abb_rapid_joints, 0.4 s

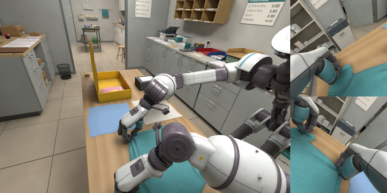R joints 106 30 -60 85 43 -81 45, 938 -117 19, 1 0 -100, 100 0 1, 0, tips 22 60 147, 31 72 153, 6 69 152. L joints 111 23 -63 68 45 -75 40, 1012 104 21, 0 0 -100, -100 -1 0, 0, tips 22 -54 149, 30 -71 153, 6 -67 151. Torso joints 287. Base. Camera 1088 315 525, -37 -77 -52, -92 39 7
T_ROB_R: MoveAbsJ [105.6,30.4,-59.9,85.0,43.5,-80.5,45.1], vmax, fine, tool0;
T_ROB_R: g_MoveTo 0.0;
T_ROB_R: Set_thumb [22.0,59.8,147.0];
T_ROB_R: Set_index [31.1,71.8,153.5];
T_ROB_R: Set_middle [6.0,69.5,151.8];
T_ROB_L: MoveAbsJ [110.5,23.0,-62.5,67.9,45.0,-74.7,39.6], vmax, fine, tool0;
T_ROB_L: g_MoveTo 0.0;
T_ROB_L: Set_thumb [22.1,-54.4,148.7];
T_ROB_L: Set_index [29.5,-70.7,153.4];
T_ROB_L: Set_middle [5.8,-67.0,150.9];
Set_torso [287.2];
Set_base [0.0,0.0,0.0];

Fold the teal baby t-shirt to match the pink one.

T_ROB_R: MoveAbsJ [105.5,30.5,-59.9,85.4,43.5,-80.8,45.2], vmax, fine, tool0;
T_ROB_R: Set_thumb [26.0,78.8,138.0];
T_ROB_R: Set_index [29.1,49.8,144.4];
T_ROB_R: Set_middle [6.5,60.1,148.2];
T_ROB_L: MoveAbsJ [110.4,23.2,-62.5,68.4,44.9,-74.9,39.8], vmax, fine, tool0;
T_ROB_L: Set_thumb [25.8,-79.1,137.9];
T_ROB_L: Set_index [29.0,-48.2,144.1];
T_ROB_L: Set_middle [6.8,-61.0,148.9];
Set_base [0.0,-0.1,0.0];
